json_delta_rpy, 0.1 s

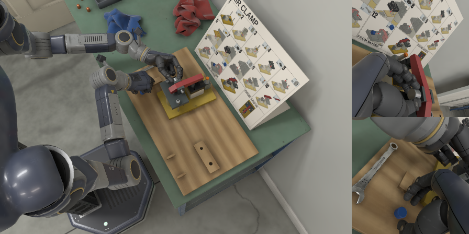R 382 119 47, 0 0 -100, 100 4 0, 32, tips 15 23 124, 24 70 125, 7 70 126, -10 40 66, -21 39 60. L 498 53 131, -6 -99 -9, -97 4 25, 11, tips 15 -32 124, 24 -57 125, 6 -60 125, -10 -43 56, -22 -42 51. Base. Camera 267 -411 1049, 16 33 -93, 88 -48 -2

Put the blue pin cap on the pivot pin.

{"right": {"position": {"x": 0.1, "y": -0.2, "z": -6.4}}, "left": {"grip": 0.00}}
